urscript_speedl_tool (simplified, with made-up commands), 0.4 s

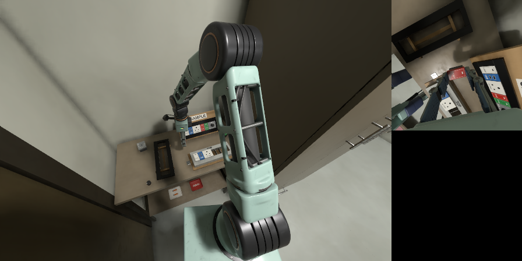R -73 622 477, 0 100 0, -12 0 99, 49. Base. Camera 725, 0 75 66, 100 0 0

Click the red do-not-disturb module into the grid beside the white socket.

speedl(in_tool([-0.202, -0.075, -0.020, -0.01, 0.00, -0.29]), a=5)
rq_move(182)
set_base([0.000, 0.000, 0.000])
